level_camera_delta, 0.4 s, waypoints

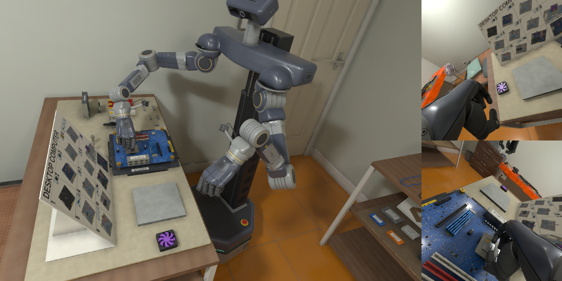R -256 749 917, 1 100 0, 41 0 -91, 8, tips 18 31 107, 17 64 109, 6 43 71, -10 41 61, -22 40 56. L 84 615 576, 0 100 0, 81 0 58, 4, tips 18 -33 107, 18 -61 108, 6 -43 74, -10 -40 66, -21 -39 59. Base. Camera 797, 8 58 81, 99 -14 0

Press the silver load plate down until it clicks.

R502500496500500500501t500500500i501500500m500500503r500500504l500499504 L499499501500500500499t500500500i500501500m500500500r500500500l501500499 B500500500
